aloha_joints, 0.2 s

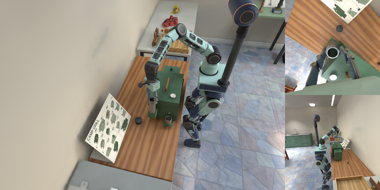R joints -13 50 62 79 -44 76 -156, 411 422 310, -1 0 -100, 78 -63 0, 60. Torso joints 397. Base. Camera 216 1275 1304, 20 -65 -74, -97 -25 -5
[-0.225, 0.879, 1.075, 1.379, -0.767, 1.333, -2.716, 0.44, 0.397, 0.000, 0.000, 0.000]

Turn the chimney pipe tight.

[-0.207, 0.912, 1.133, 1.374, -0.819, 1.366, -2.994, 0.44, 0.396, 0.000, 0.000, 0.000]
